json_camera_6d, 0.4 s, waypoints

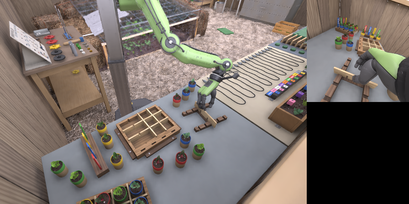R 280 24 810, 11 90 43, -91 26 -32, 26, tips 15 26 124, 24 67 125, 6 67 125, -10 40 66. Base. Camera 1485, -2 -72 -69
{"arm": {"position": [0.280, 0.024, 0.810], "rotation": [0.394, 0.357, -0.847, -0.913, 0.258, -0.316], "gripper": 0.026, "thumb": [0.015, 0.026, 0.124], "index": [0.024, 0.067, 0.125], "middle": [0.006, 0.067, 0.125], "ring": [-0.010, 0.040, 0.066]}, "base": [0.000, 0.000, 0.000]}

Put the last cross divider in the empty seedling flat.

{"arm": {"position": [0.280, 0.031, 0.818], "rotation": [0.401, 0.352, -0.846, -0.910, 0.264, -0.321], "gripper": 0.026, "thumb": [0.015, 0.027, 0.124], "index": [0.024, 0.067, 0.125], "middle": [0.007, 0.067, 0.125], "ring": [-0.010, 0.040, 0.065]}, "base": [0.000, 0.000, 0.000]}
